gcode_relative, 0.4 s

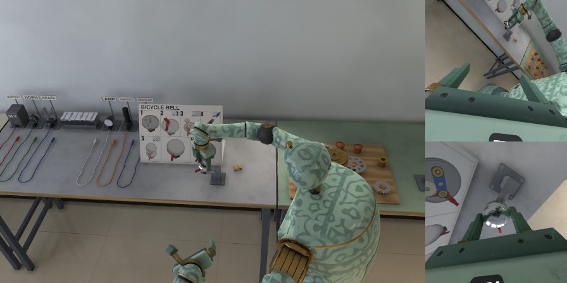R 646 -208 97, -1 0 -100, -90 43 1, 58. L 361 323 311, 37 -72 -59, -64 -66 40, 110. Base. Camera -73 882 1433, 38 -63 -67, -88 -48 -5

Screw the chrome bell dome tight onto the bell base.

T1 G91 G1 X-0.4 Y0.1 Z-0.1 A-0.2 B-0.1 C-51.3 S51.2
